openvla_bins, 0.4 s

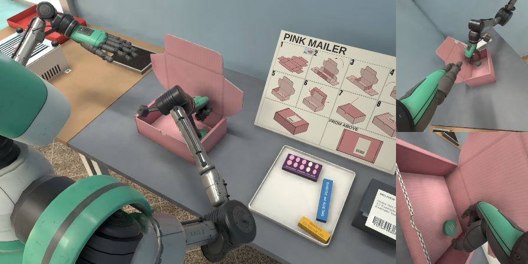R 7 -18 1031, 37 68 64, 12 -72 69, 38, tips 15 10 124, 15 83 125, 6 44 74, -10 40 66, -22 39 60. L -285 -204 1052, 29 70 65, -93 5 36, 29, tips 56 -104 74, 27 -143 97, 4 -154 102, -18 -145 97, -40 -124 85. Base. Camera 783, -5 -69 -72

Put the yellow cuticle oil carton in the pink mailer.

125 113 104 128 128 128 123 128 122 128 128 134 128 128 128 128 128 128 128 128 128 128 128 128 128 128 128 128 77 128 128 128 128 128 128 128 128 128 128 128 128 128 128 128 128 128 128
